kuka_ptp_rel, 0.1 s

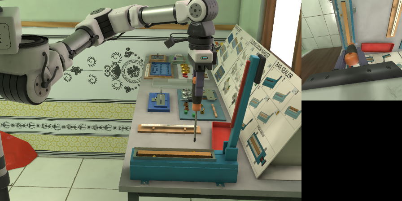R joints -53 104 75 105 72 100 135, 703 -18 1087, 0 0 -100, 19 98 0, 31. Torso joints 658. Base. Camera 311 -921 1423, 25 90 -36, 96 -27 1

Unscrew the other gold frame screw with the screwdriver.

PTP_REL {A1 0.02, A2 -0.05, A3 0.03, A4 -0.02, A5 0.05, A6 -0.01, A7 0.01}
GRIP(21.7)
